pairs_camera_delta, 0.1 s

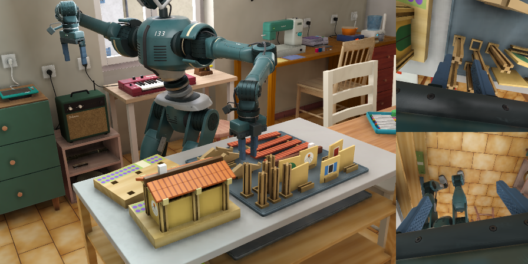R -520 -307 1759, 4 92 38, -77 -21 60, 110. L 158 70 1307, 4 92 38, 85 -23 48, 33. Base. Camera 718, -4 -92 -38

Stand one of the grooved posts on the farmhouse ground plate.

L: position x=-1 y=+3 z=-2 | base forward=+0 left=+0 turn_left=+0.0
